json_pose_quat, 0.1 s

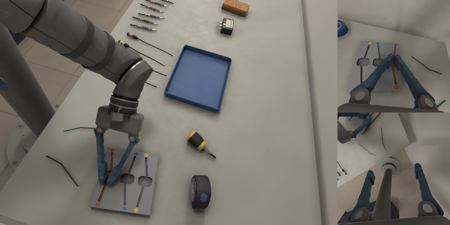R 473 136 229, 0 0 -100, 62 -79 0, 124. L 574 340 25, 66 -36 -66, -48 -88 0, 3. Camera 758 382 569, -50 23 -83, 26 96 10
{"right": {"position": [0.473, 0.136, 0.229], "rotation": [0.000, -0.945, -0.326, 0.000], "gripper": 0.124}, "left": {"position": [0.574, 0.340, 0.025], "rotation": [0.103, 0.882, -0.223, 0.402], "gripper": 0.003}}

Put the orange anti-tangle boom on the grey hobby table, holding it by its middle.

{"left": {"rotation": [0.104, 0.882, -0.223, 0.401], "gripper": 0.004}}
